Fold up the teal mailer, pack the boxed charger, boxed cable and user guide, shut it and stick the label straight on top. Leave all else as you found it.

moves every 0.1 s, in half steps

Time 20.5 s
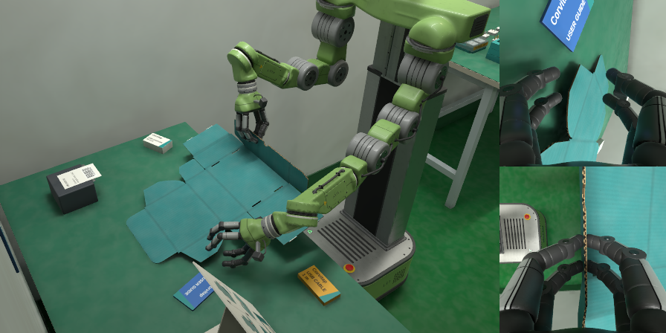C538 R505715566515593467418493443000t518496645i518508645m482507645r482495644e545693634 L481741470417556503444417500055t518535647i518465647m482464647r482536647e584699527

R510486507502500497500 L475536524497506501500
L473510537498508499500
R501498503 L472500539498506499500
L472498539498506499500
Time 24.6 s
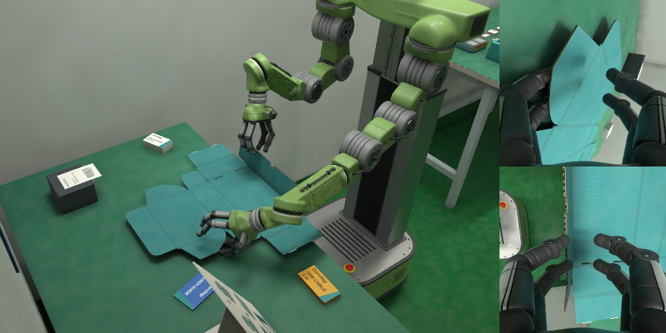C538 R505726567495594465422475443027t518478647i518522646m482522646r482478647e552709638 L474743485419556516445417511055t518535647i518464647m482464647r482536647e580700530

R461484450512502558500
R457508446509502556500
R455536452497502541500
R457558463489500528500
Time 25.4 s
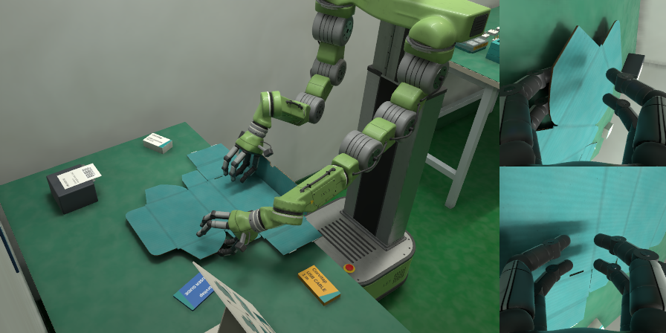C538 R489743551456582462438442447027t518478647i518522646m482522647r482478647e555727632 L474743485419556516445417511055t518535647i518464647m482464647r482536647e580700530

R497540501 Li500500499m500500499
R499536502499500502500
R501534503
R501532503r500499500
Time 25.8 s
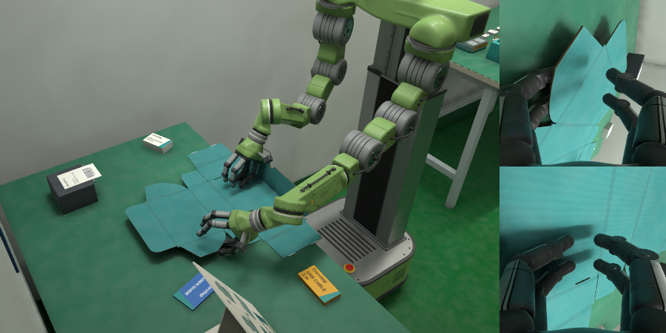C538 R489748551455581461439441447022t518484644i518522646m482522647r482484645e556729634 L474743486418556516445417511055t518535647i518465647m482464646r482536647e580700530

R499528502t500494502r500495502
Rt500491503r500492503
Rt500490503r500490503 Lm500502500
Rt500488504r500489504
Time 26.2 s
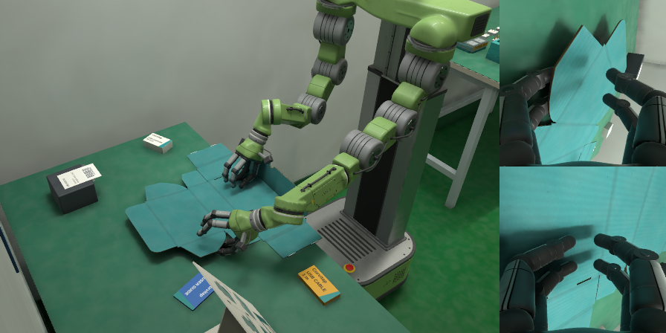C538 R489748552455581462439441447021t518485644i518522646m482522647r482485644e556729634 L474743486418556516445417511055t518535647i518464646m482463646r482536647e580700529

Rt500487504r500488504 L501496506495512504500m500503500
Rt500486505r500487504 L507488519481536514500
Rt500485505r500485504 L513480528473552523500m500503500
Rt500484505r500485505 L516472530470558528500m500504500
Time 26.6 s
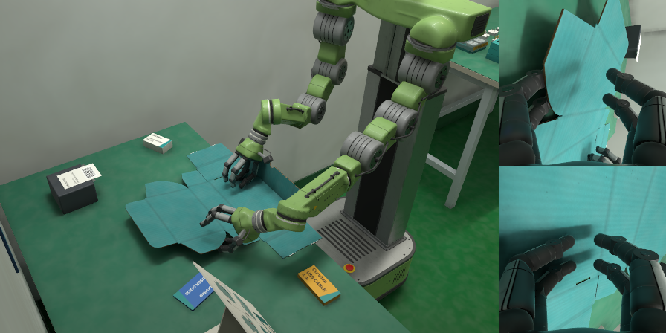C538 R489748551456581461439441447022t518483645i518522646m482522647r482483645e556729634 L476740490419549531462415537055t518535647i518464646m482462647r482536647e580700527

Rt500483505r500484505 L522468531469558532500
Rt500482505r500483505 L529466533470556535500m500505500
Rt500482505r500483504 L534468536472552539500m500506500
Rt500482504r500483504 L539474540475548546500i500503500m500507500
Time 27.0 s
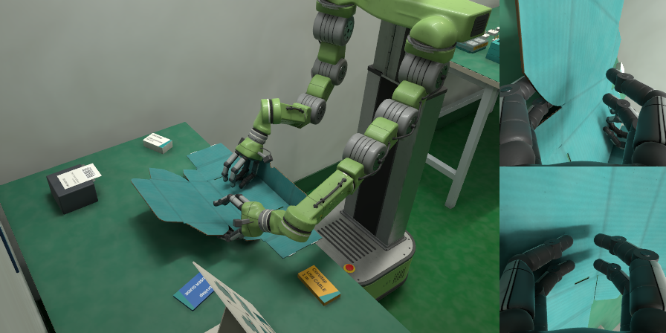C538 R489747551455581461439441447024t518481646i518522646m482522647r482481646e556729634 L483733498423536552506422563057t518535647i518462647m482462647r482536647e580698523

Rt500481504r500482504 L542484542474546550500
Rt500481504 L541490543473542552500i500504500m500508499
Rt500480504r500481503 L544496543469538551500
L549506542463532550500i500504500
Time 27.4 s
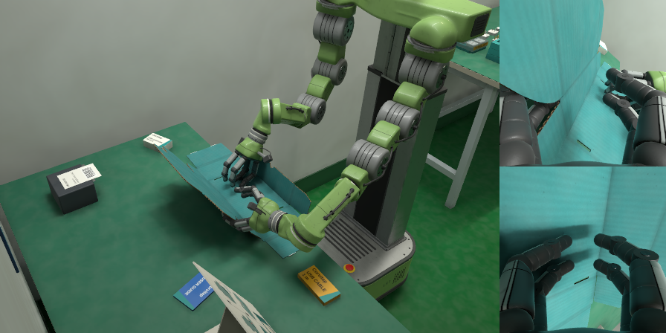C538 R489747551455580461439441448025t518480646i518522646m482522647r482480646e556729634 L492731507430522567551450570056t518535647i518463647m482464647r482536647e584703523

Rt500480504r500481503 L551516538455526547500i500504500m500507499
L549526534450522544500
Rr500481503 L545534530449520541500i500505500m500506499
Rr500480503 L541538525448520543500
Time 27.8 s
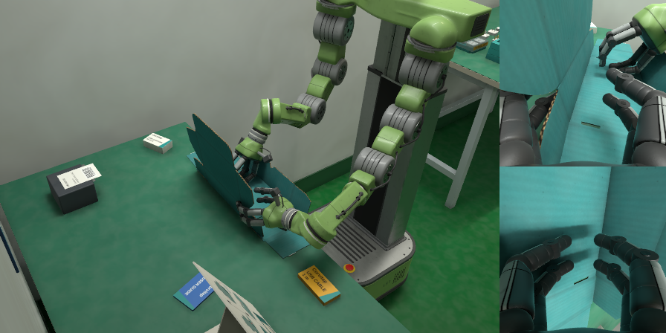C538 R489747551455580461439440448026t518480646i518522646m482522647r482480646e556729634 L503736513432526569571499570056t518535647i518464647m482466647r482536647e591715530

L537536520450520544500i500505499m500505499
L534532517453520546500
Rr500479503 L526524512463516538500i500505499m500504499
L513514506481508518500
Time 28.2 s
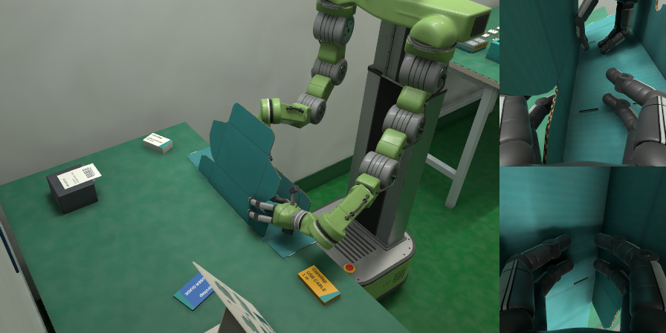C538 R489747551455580461439440448026t518480646i518522646m482522646r482480646e556729634 L509741516433527569573542554056t518535647i518463647m482466646r482536647e597722535

Lm500503499
hold
Rr500478503 L497504498502500494500i500507499
Rm500501500 L486508493502496482500i500508499m500504500
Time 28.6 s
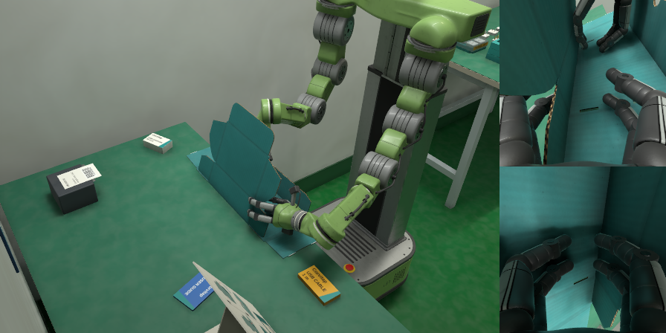C538 R489747551455580461439440448026t518480646i518522646m482521646r482480646e556729634 L509741516433528569573542554057t518535647i518462647m482465646r482536647e597722535

L477510487501492472500i500508499
Rt501482504r500477503 L474508485504490469500m500502500
R502534504 L477510487503492473500m500499500
L487520494m500497501
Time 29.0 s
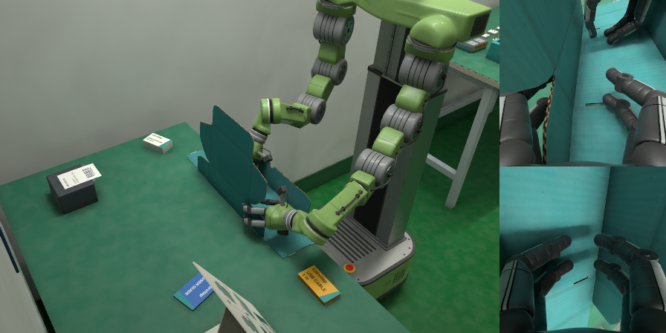C538 R489747551455580461439440448026t518479646i518522646m482522647r482479646e556729634 L504744513437540566577527558053t518535647i518466646m482468646r482536647e592718532

L497528498m500496501
Rr500476504 L500532500i500503500
R495520504 L500538500m500497500
R481492507504502498500 L498540499i500503500
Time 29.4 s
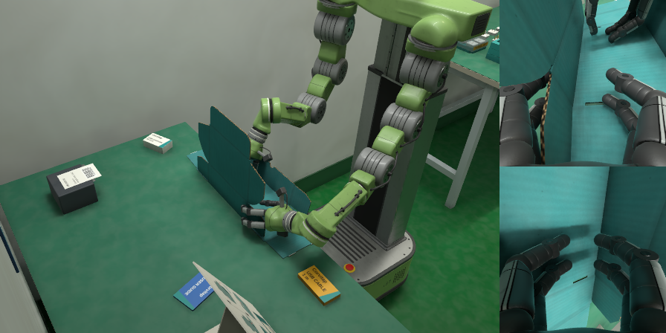C538 R488746551455580461439440448030t519475648i518522646m482522647r482475648e555729633 L504745513436539566577526559053t518535647i518466646m482464647r482535645e592717531

R465476520503504492500t500484503 L498538499498498496500i500503500
R453480543498504482500t499492501 Li500502500r500501502
R446488565495502475500t499509498i500496499m500496499r500511497
R444496578493502474500t500523494i500485495m500485495r500534491 Lm500501500
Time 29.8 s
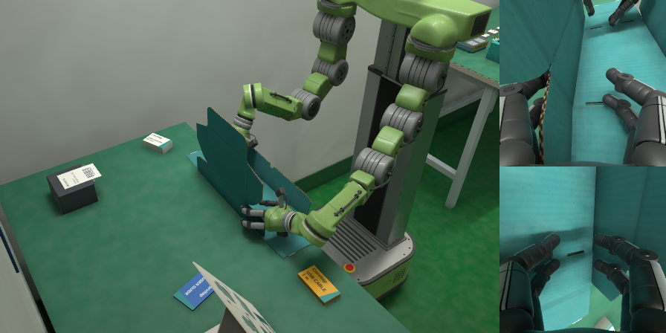C538 R479742563465585460430448451035t518469649i518520646m482520646r482466649e550726634 L504745513436539566577524559054t518535647i518465647m482463647r482535645e592717531

R444502583494502472500t500509498i500501501m500500501r500501498 Lr500501503
R444506585494502472500t500504499m500505501r500481499
R443504580493502474500i500509502r500480501 Li500502500
R440506570495502475500r500498499 Lm500501500r500502502
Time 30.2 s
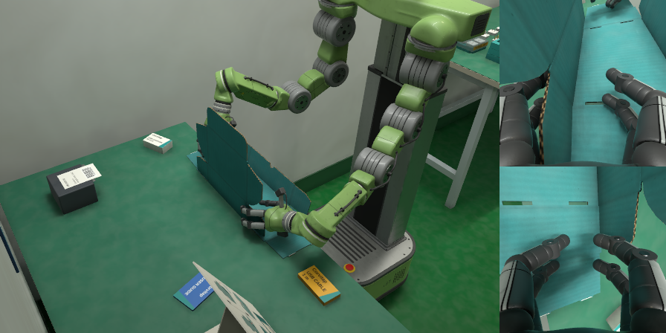C538 R468742581482588455421460454028t519477646i518521647m482521646r482459647e541722641 L504745513437539566577524559055t518535647i518464647m482464647r482535646e591717531

R435506553499502480500r500511499
R430506531499502490500r500512500 Lr500503502
R442506512r500512500
R467504503t500505498i500493498m500493498r500506498 Li500503499m500501499
